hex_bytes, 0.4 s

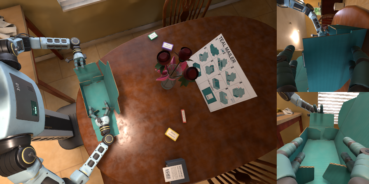R -240 979 177, -34 12 93, 94 -6 35, 82, tips 19 -49 131, 19 49 131, -19 49 131, -19 -49 131. L -355 967 404, 34 1 -94, -1 100 1, 112, tips 18 67 131, 19 -66 131, -19 -67 131, -19 67 131. Base. Camera 1825, 1 96 27, 100 -1 0

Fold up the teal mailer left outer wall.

80080080080080080042E8008008008008008008008008008007F47FF7FF7D984D7F68128030008057F07FC800800800800800800800800800800800800
